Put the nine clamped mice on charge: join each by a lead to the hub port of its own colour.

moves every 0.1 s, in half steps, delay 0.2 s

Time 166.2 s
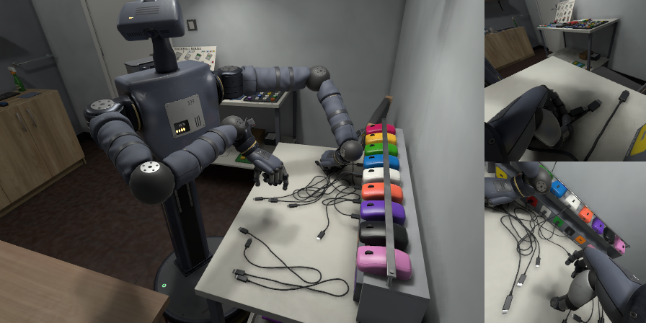C531 R515637439501600500594499465050t515502624i515591625m506543574r490540566l479539559e448588379 L586669506531588535571503429000t520462606i519448607m506456567r490460559l479461554e568582527

hold
Lm500499498r500499499l500499499
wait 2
L501498503r499499499l500499499
L500480500500502500500
L495458488500510500500t500485491i503515490
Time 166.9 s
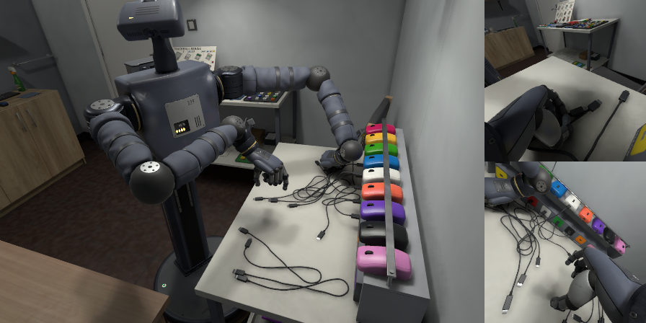C531 R515637439501600500593499465050t515502624i515591625m506543574r490540566l479539559e448588379 L586669506531588535571503429000t520462606i519448607m506455563r490458557l478459551e568582527

L489440469499520502500t499489494i502512493m500499499r500499499
L483436448499530504500t499492496i502509495
Re500500500 L481440435499538504500e505470472
L480448429499544504500e504472461
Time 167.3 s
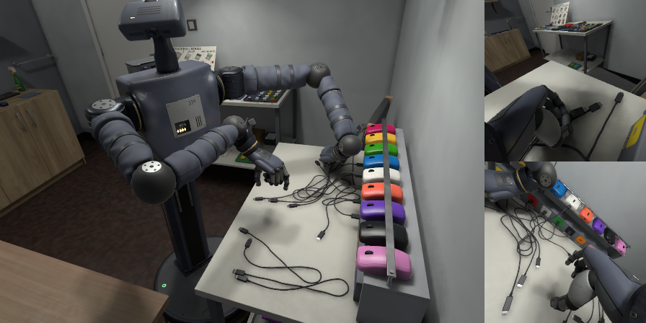C531 R516638439500600500594500465050t515502624i515591625m506543574r490540566l479539559e448588379 L585661503533589532565503424000t519462606i519448608m506455563r490457556l478458551e568578529

L481452427499546504500e502474459
L479452426498546506500e501472458
L479450426498546506500m500501501
L480452424498546506500
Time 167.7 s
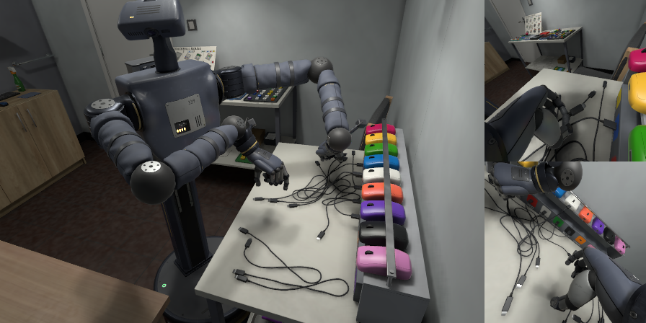C531 R516638439500600500593500465050t515502624i515591625m506543574r490540566l479539559e448588379 L581650488539590519538504407000t519462606i519448608m506454562r490457556l478458551e569572522

L482452425501546504500
L489456429501548504500e492458453
L497462436501548504500e491452468
L516476457501536504500e494472486
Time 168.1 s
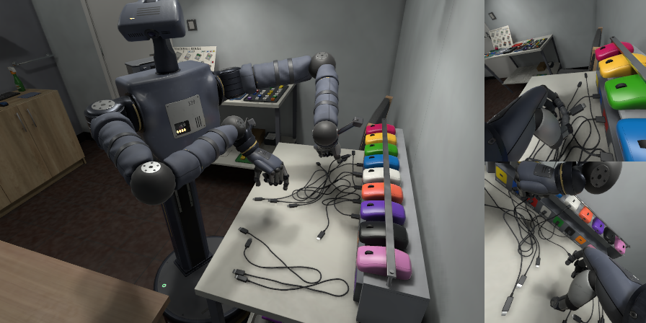C531 R516638439500600500593500465050t515502624i515591625m506543574r490540566l479539559e448589379 L577639471539592505503504400000t519462606i519448608m506455563r490457556l478458551e568566513

L528492477499520502500e498492499
L523500493
L509502499500502500500
hold
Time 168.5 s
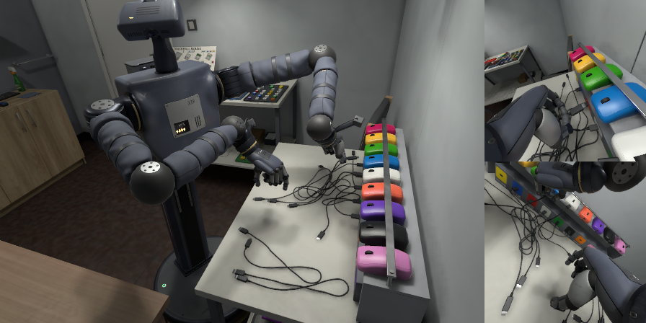C531 R516638439500600500593499465050t515502624i515591625m506543574r490540566l479539559e448588379 L579633461536593495477504403000t519462606i519448608m506455563r490457556l478458551e567560508

hold
hold
hold
R521506500500508500500 L500500500495506503500
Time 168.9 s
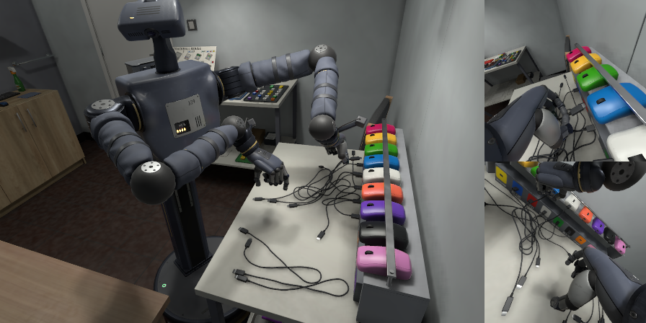C531 R516638439500600500594500465050t515502624i515591625m506543574r490540566l479539559e448588379 L580634460536593495476504403000t519462606i519448608m506455563r490457556l478458551e567560508

R544512499502516501500 L501500498489512503500
R563516499501524503500 L502500501487514502500
R574518498500528500500 L502500501487514502500
R568516498498526499500 L501500498489514503500
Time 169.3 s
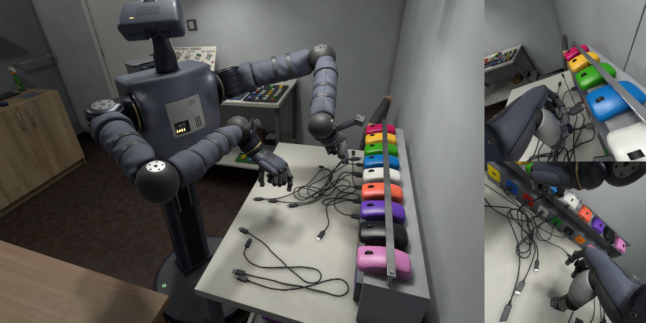C531 R520639438500600500591500459050t515502624i515591625m506543574r490540566l479539559e451589382 L580634460535593490471500404000t519462606i519448608m506455563r490457556l478458551e567560511

R551514497498520499500 L499500496489514503500
R526508498501512498500
R507502498501504498500
hold
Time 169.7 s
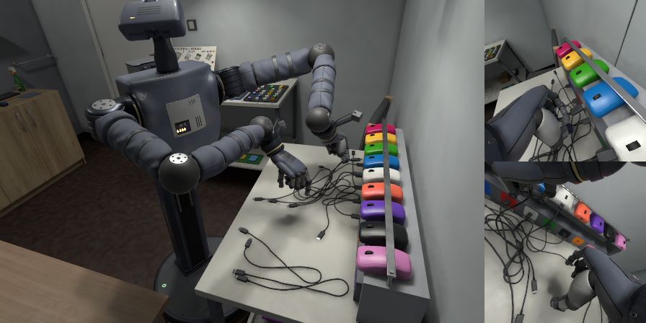C531 R535642438499600500582501443050t515502624i515591625m506543574r490540566l479539559e461591391 L580634459531592478461491408000t519462606i519448608m506455563r490457556l478458551e567560518

hold
hold
L501500503506504502500
L503500503511506506500
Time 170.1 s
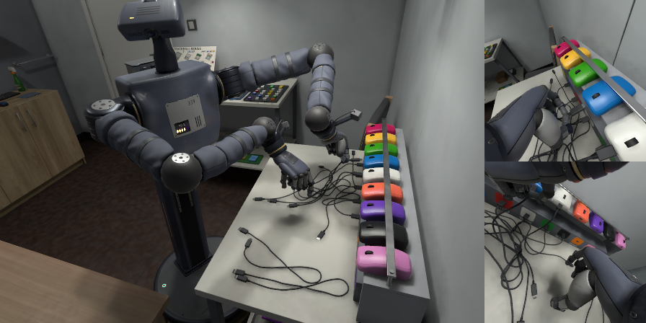C531 R536643438500600500581500442050t515502624i515591625m506543574r490540566l479539559e461591392 L580634459531592477461490409000t519462606i519448608m506455563r490457556l478458551e567560518

L503502503515506507500
L501502503515506507500
hold
hold
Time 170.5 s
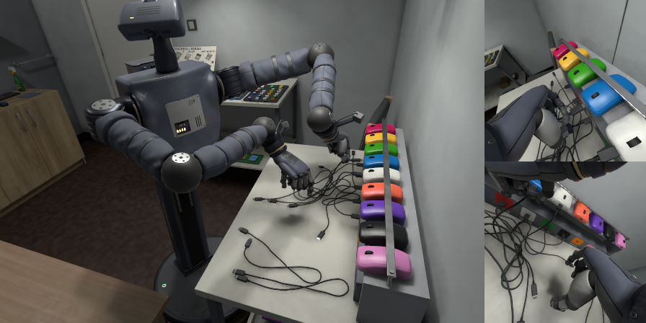C531 R536643438500600500581500442050t515502624i515591625m506543574r490540566l479539559e461591392 L581634460528594482458495410000t519462606i519448608m506455563r490457556l478458551e567560517

hold
L504500501501500498500
L506500502
L504502499
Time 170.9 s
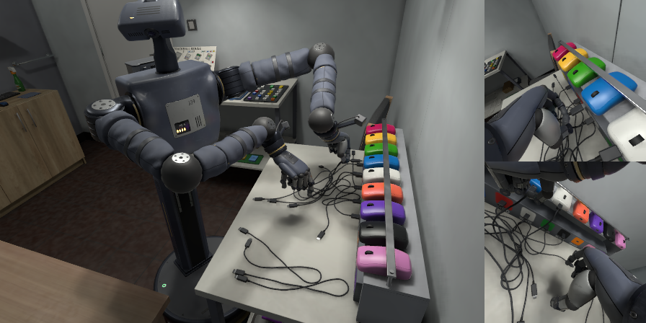C531 R536643438500600500581500442050t515502624i515591625m506543574r490540566l479539559e461591392 L581634460526595485456498410000t519462606i519448608m506455563r490457556l478458551e567560516

L503502499
hold
L503498499
L504498499
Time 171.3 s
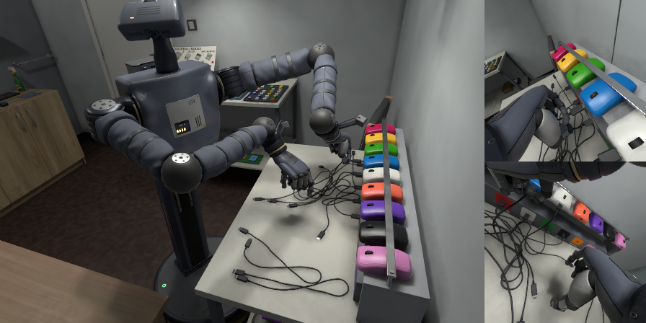C531 R536643438500600500581500442050t515502624i515591625m506543574r490540566l479539559e461591392 L582635460526595485456498410000t519462606i519448608m506455563r490457556l478458551e567560516

L505500497
L507500498
L508500496t500490494i502510493
Lt501488493i503512492
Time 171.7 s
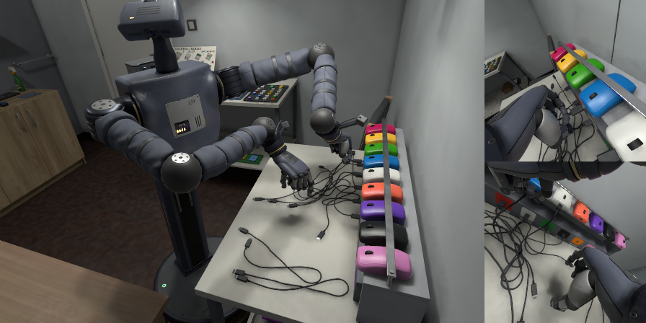C531 R535643438500600500581500442050t515502624i515591625m506543574r490540566l479539559e461591392 L582635460526595485456498410000t519462606i519448608m506455563r490457556l478458551e567560516

Lt501486492i503514491
Lt501485490i503515489
Lt502483489i504516488
Lt502482488i504517486
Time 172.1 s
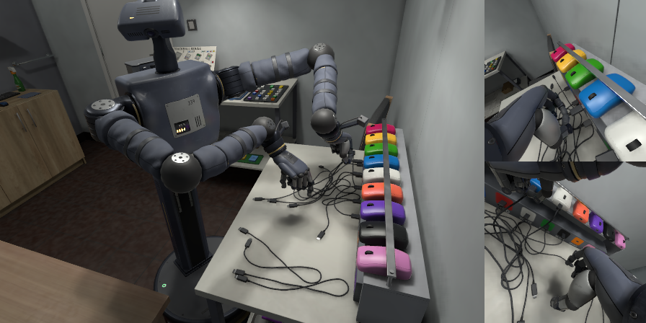C531 R535643438500600500581500442050t515502624i515591625m506543574r490540566l479539559e461591392 L583635460526595485456498410000t518462607i519448609m506455563r490457556l478458551e567560516

L505498497
L505496497
L505496497499498502500
L505496497
L507496498
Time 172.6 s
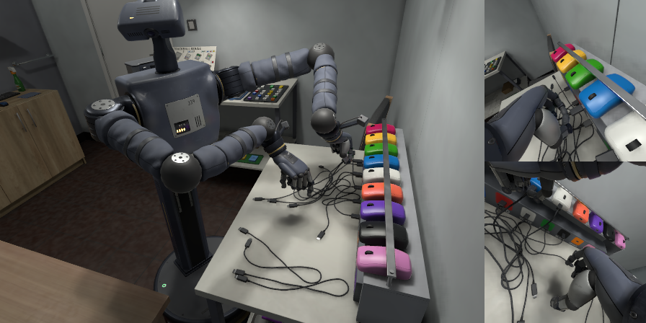C531 R535643438500600500581500442050t515502624i515591625m506543574r490540566l479539559e461591392 L583634460526595485456498410000t519461606i519448608m506455563r490457556l478458551e567560516

L507496498500500500500
hold
hold
hold
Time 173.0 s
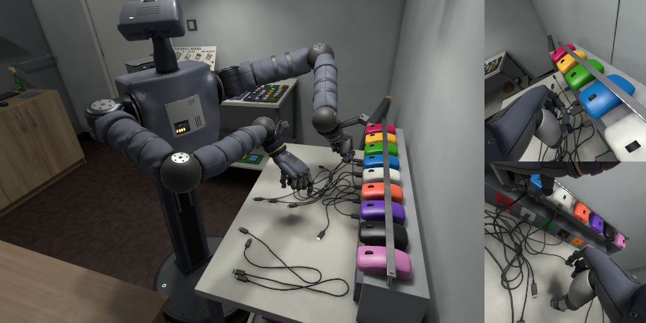C531 R535643438500600500581500442050t515502624i515591625m506543574r490540566l479539559e461591392 L583634460525596486457498410000t519461606i519448608m506455563r490457556l478458551e567560516

L508500496
hold
L508500494
L508500496
hold
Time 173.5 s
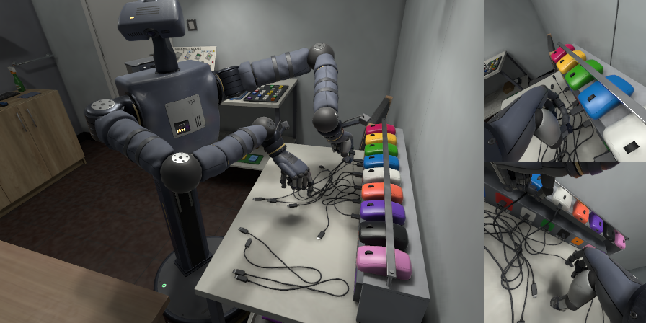C531 R535643438500600500581500442050t515502624i515591625m506543574r490540566l479539559e461591392 L583634459525596486457498410000t519461606i519448608m506455563r490457556l478458551e567560516

hold
L507500498
hold
R503502499502500501500 Li504517487
R505504491512500502500 L504500499t501488492i503510491m500500502r500501502l500501501
R505506483522500505500 L502500501t499499498i500498497m500501504r500502506l501502506
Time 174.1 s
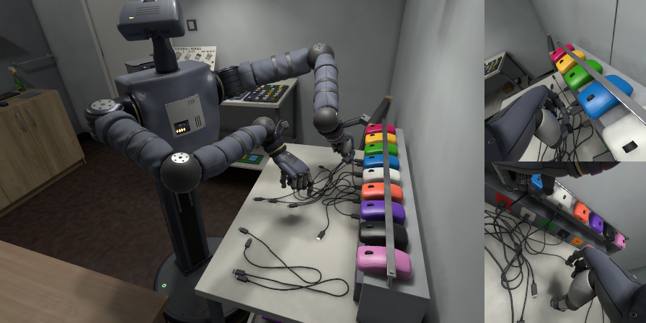C531 R535643438500600500581500442050t515502624i515591625m506543574r490540566l479539559e461591392 L584634459525596486457498410000t519461606i519448608m506455563r490457556l478458551e567560516

R508508475532500506500e466528475 Lt499508500i499488499m500501509r500501506
R508510473540500506500 L499496502t499510501i499487500m500501506r500502508l501502507
R506510475536500505500 L487484507t499510501r500501505
R504506480529500503500 L479472514500498500500t500504500i499496500m500500502r500501503
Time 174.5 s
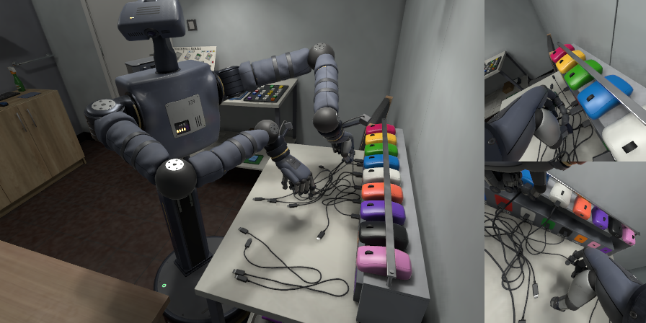C531 R536644435497599515581511443050t515502624i515591625m506543574r490540566l479539559e457594388 L584634459525596485457498410000t518462605i519445606m506456567r490459561l479460555e567560516

R502502488516500501500 L481484540499488496500m500500504r500500501
L489508568500476494500
L498532585500468492500i500501500e500520546
R501500503 L505548590500466492500e499522550
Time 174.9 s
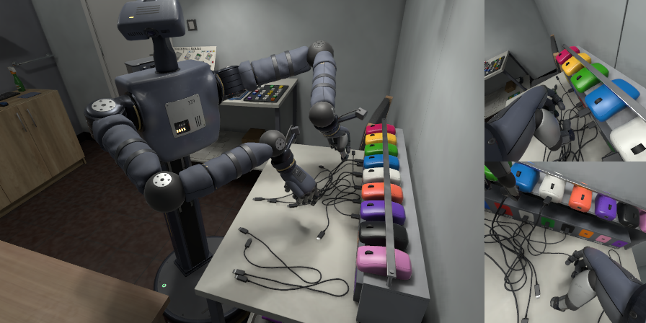C531 R537645432494593536581525446050t515502624i515591625m506543574r490540566l479539559e451599385 L581630463527595486460498408010t517471606i517435607m506457572r490460565l479461559e567559520

L510552589501466490500
L510552587503466490500
L510552589503464490500
L510552587503466490500
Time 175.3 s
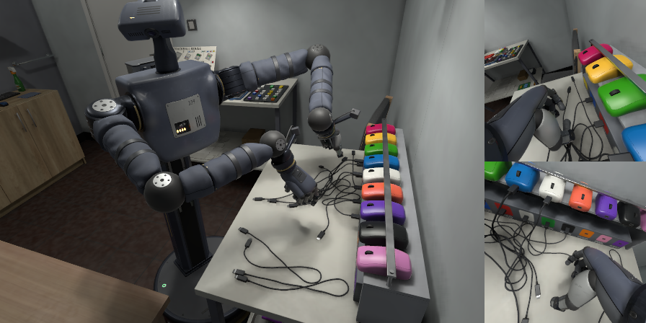C531 R538645432494593536581525446050t515502624i515591625m506543574r490540566l479539559e451599384 L582639483536593494484500401010t518471606i518435607m506457574r490460566l479461559e567564531

L510550583504468493500
L508544574504470493500e491532541
L507534559502476494500e491526529
L503526543501484496500e494514519
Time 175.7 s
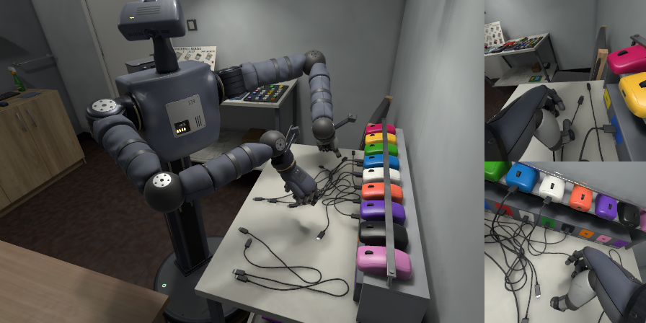C531 R537645432494593536581525446050t515502624i515591625m506543574r490540566l479539559e451599384 L584650502542591506509503400010t518471606i518435607m506457574r490460566l479461559e565571540

L502512521501492498500
L500502506501496498500
L500500500
hold
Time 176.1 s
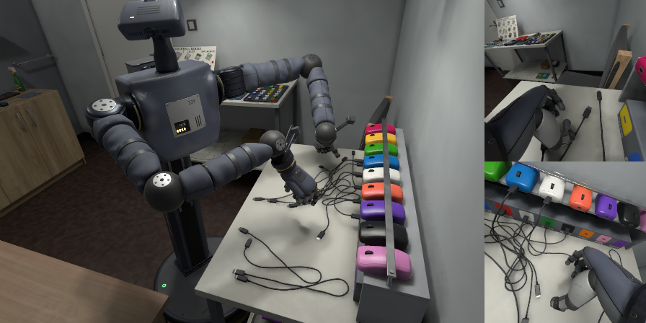C531 R537645432494593536581525446050t515502624i515591625m506543574r490540566l479539559e451599384 L585656512544589513522503403010t518471606i518435607m506457574r490460566l479461559e564574545

L503500499
L514508502500502500500
Re502500501 L529516507500504500500e498514506
L541526511500506500500
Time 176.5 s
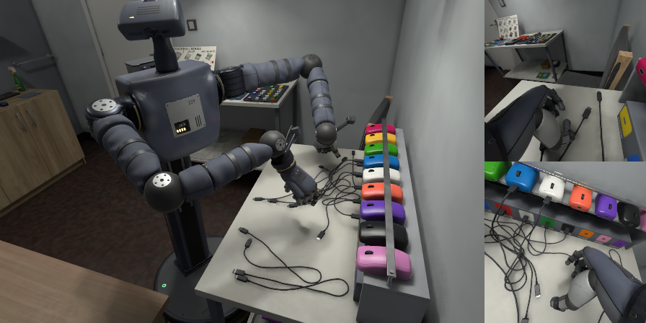C531 R537645432494593536581525446050t515502624i515591625m506543574r490540566l479539559e451599384 L586656512544589514523503403010t518471606i518435607m506457574r490460566l479461559e564574545

L542534513
L529536507500504500500e500520492
L512534502
L502528501
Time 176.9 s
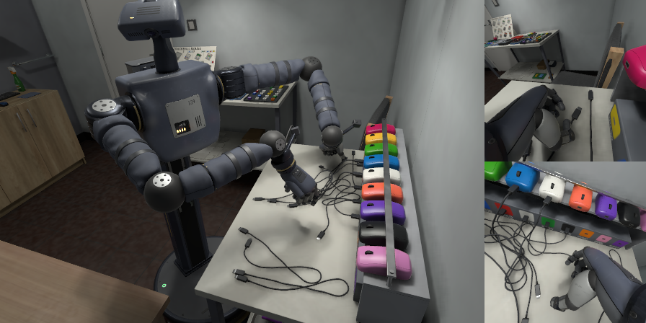C531 R537645432494593536581525446050t515502624i515591625m506543574r490540566l479539559e451599384 L593662514544589512520504402010t518471606i518435607m506457574r490460566l479461559e564577545

L500522500500500500500
L497520501
L498516499
L500512500t499500501
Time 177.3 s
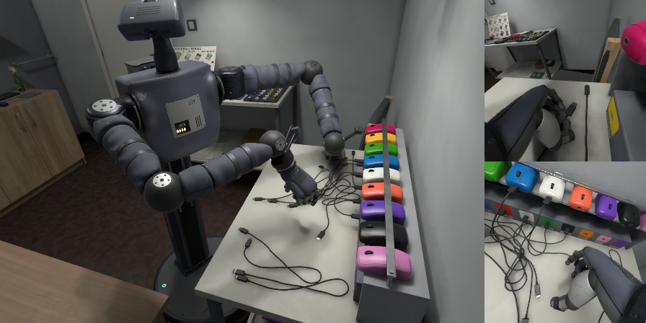C531 R537645432494593536581525446050t515502624i515591625m506543574r490540566l479539559e451599384 L595668515544589512519504402010t518471606i518436607m506457574r490460566l479461559e565580543

Lt498501502
Li500500501
hold
Lt498498502i500503501
Lt498497502i500504501
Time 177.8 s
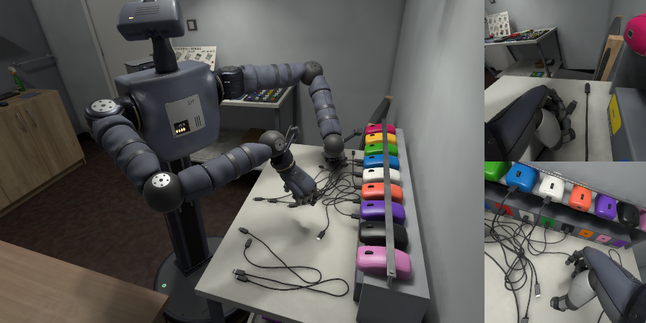C531 R537645432495593536581525446050t515502624i515591625m506543574r490540566l479539559e451599384 L595669514545589512519503402008t519470605i518436607m506457574r490460566l479461559e565581542

Li500504500
L501512504t498497501i500505500
Li500505500
Lt498498501
Lt498498501i500504501
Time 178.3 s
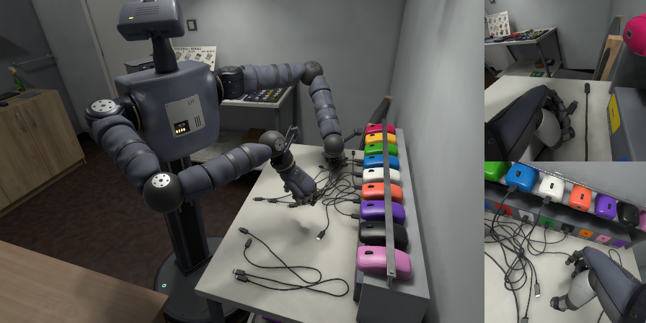C531 R537645432495593536581525446050t515502624i515591625m506543574r490540566l479539559e451599384 L595669514545589512519503402004t519467605i518440607m506457574r490460566l479461559e565581542

Lt498498501i500504501
Lt498498501i500504501
Lt498498501i500504500
Lt498497501i500504500
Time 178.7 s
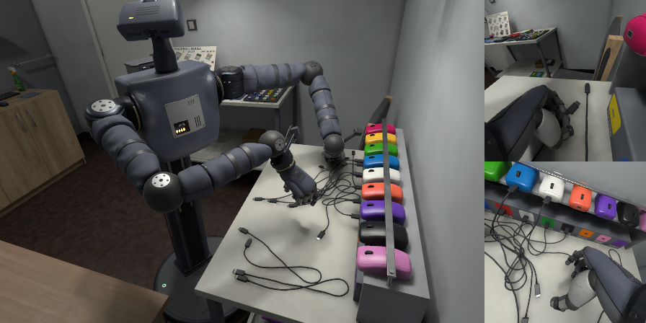C531 R537645432495593536581525446050t515502624i515591625m506543574r490540566l479539559e451599384 L595669514545589512519504402000t519464605i519445607m506457574r490460566l479461559e565581542

Li500504500
Li500499501
Lt499497501
hold
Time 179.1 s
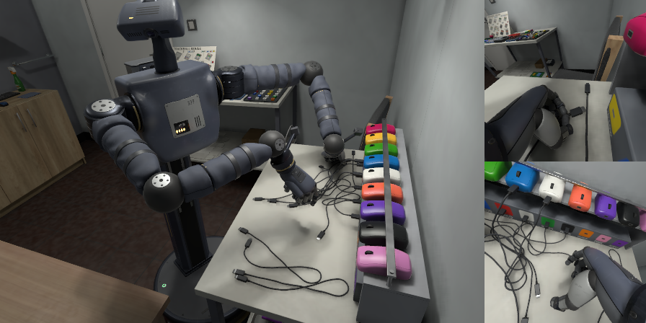C531 R537645432495593536581525446050t515502624i515591625m506543574r490540566l479539559e451599384 L595669514545589512519504402000t519462606i519448607m506457574r490460566l479461559e565581542

Lt498497501
Lt498497501
hold
Lt498499499i500503499
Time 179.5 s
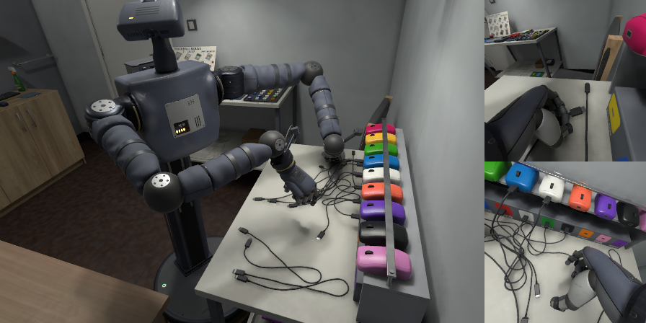C531 R537645432495593536581525446050t515502624i515591625m506543574r490540566l479539559e451599384 L595669514545589512519503402000t519461606i519447608m506457574r490460566l479461559e565581542

Lt500492495i502509495m500500497r500500498l500499498
Lt501486491i503514491r500500497l501500497
Lt501483490i502516489m500500497l501500497
Lm500500497r500500497l501499497
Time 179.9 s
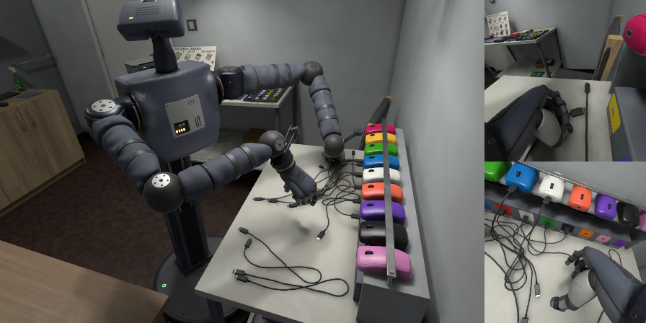C531 R537645432495593536581525446050t515502624i515591625m506543574r490540566l479539559e451599384 L595669514545589512519503402000t519460605i523447608m506457573r490460565l479461558e565581542

Lm500500497r500500497l500500498
Lm500500497l500500498
Lm500500497r500500497l500500498
Lm500500497l500499498
